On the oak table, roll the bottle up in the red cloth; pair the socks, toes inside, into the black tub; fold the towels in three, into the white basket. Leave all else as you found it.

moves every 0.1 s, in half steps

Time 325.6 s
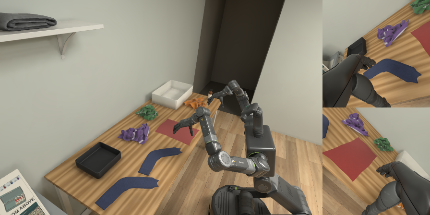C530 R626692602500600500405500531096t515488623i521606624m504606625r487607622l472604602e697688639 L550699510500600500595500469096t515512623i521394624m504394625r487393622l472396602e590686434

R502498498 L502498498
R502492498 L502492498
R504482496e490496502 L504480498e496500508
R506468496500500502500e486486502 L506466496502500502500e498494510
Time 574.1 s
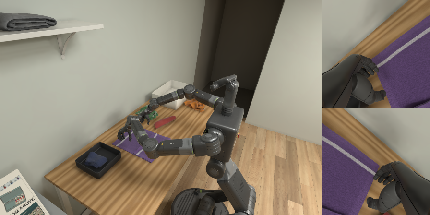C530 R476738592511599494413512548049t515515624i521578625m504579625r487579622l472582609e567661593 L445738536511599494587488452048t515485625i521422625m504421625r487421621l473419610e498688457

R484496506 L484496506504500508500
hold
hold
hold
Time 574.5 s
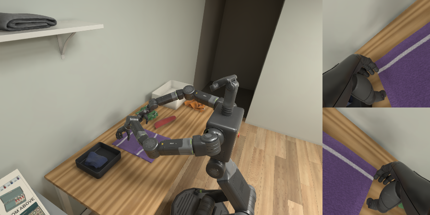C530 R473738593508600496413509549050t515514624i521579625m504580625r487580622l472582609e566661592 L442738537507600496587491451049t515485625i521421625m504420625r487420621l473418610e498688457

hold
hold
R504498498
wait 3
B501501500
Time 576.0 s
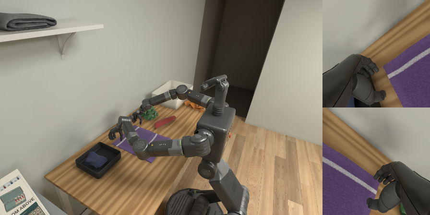C530 R461737591507600496413508548050t515514624i521579625m504580625r487580622l472582609e553660591 L430737534507600496587492452049t515485625i521421625m504420625r487420621l473418610e485688454

hold
hold
hold
hold
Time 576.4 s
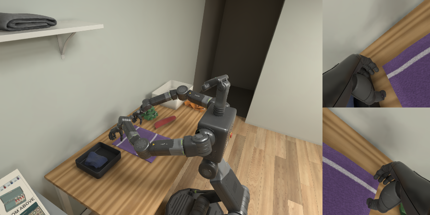C530 R460738591508600496413509548050t515514624i521579625m504580625r487580622l472582609e553662591 L429738535508600496587491452049t515485625i521421625m504420625r487420621l473418610e486689456

hold
hold
hold
hold
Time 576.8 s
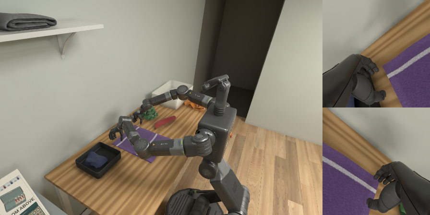C530 R460738591508600496413509548050t515514624i521579625m504580625r487580622l472582609e553661591 L430738534507600496587491452049t515485625i521421625m504420625r487420621l473418610e486688455

R496510508502500502500t500502500i500499500r500499500l500499500 L496508508502500502500t500499500i500501500m500502500r500501500l500501500
R492520518502500506500t501507500i500497500m500499500r500498500l500497500 L492518518502500506500t500498500i500502500m500503500r500502500
R489530528504500508500t500502500i500498500m500498500l500499500 L489530528504500508500t501494499m500501500l500502500
R487534536506500510500t500506500i500497500r500497500l500497500e500548498 L487536534504500510500t500498500i500502500m500502500r500502500l500501500
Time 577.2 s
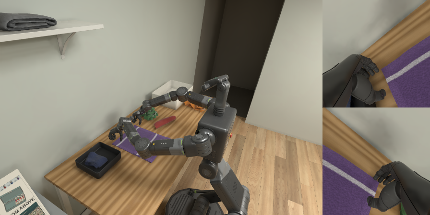C530 R458742595504600498413505548045t515518624i521577625m504578625r487578622l472580609e553664590 L427742538504600498587495452044t515482624i521423625m504422625r487422621l472420609e487690458

R485538536506500510500t501515497i500492499m500495499 L485540536506500510500t500495500i500503500l500502500
R487540536506500510500t500501500i500498500m500497500r500497500l500497500 L485540534506500512500t501490498i500506499m500504499r500502500l500503500
R487536528504500510500t500503500i500497500 L487538526t500498500i500501500m500501500r500502500
R490532520t499492502i500503501 L490534516502500506500t500503500m500501500
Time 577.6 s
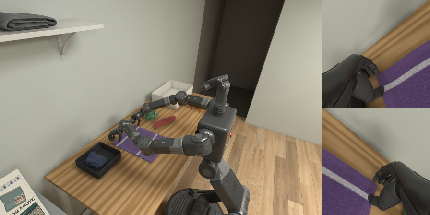C530 R455750601498600501413498548036t515524624i521573625m504575625r487575622l472577609e552673589 L424750545499600501587501452035t516476624i521426625m504425625r487424621l472423609e490693466

R496528510502500504500t500495501 L494528508502500504500
R500524502 L498522504
R500520498 L500520500
R500518498 L502518500
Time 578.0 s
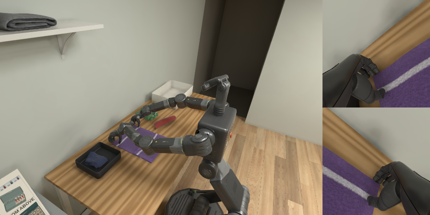C530 R454755602497600502413497548041t515519625i521575626m504575625r487575622l472577609e551678587 L423755546497600501587503451041t515481624i521425625m504425625r487424621l472423609e492694470

R502516500 L502516498
R502514500 L502514500
R502512498 L502512500
R502510498 L502510500
